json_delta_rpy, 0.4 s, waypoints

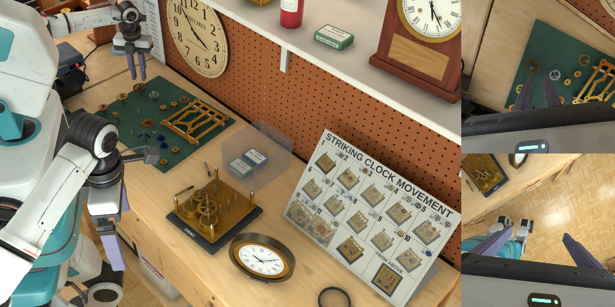R 301 -265 412, 0 0 -100, 0 -100 0, 128. L 264 679 110, 0 -1 -100, 96 -28 0, 25. Base. Camera 465 -866 1199, 6 71 -70, 100 -10 -1

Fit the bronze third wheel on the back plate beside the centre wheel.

{"right": {"position": {"x": 0.5, "y": 0.7, "z": -0.2}}, "left": {"position": {"x": -8.6, "y": 27.7, "z": -29.6}, "rotation": {"roll": 0.7, "pitch": 0.0, "yaw": 0.7}}, "base": {"forward": 0.1, "left": 0.0, "turn_left": 0.0}}
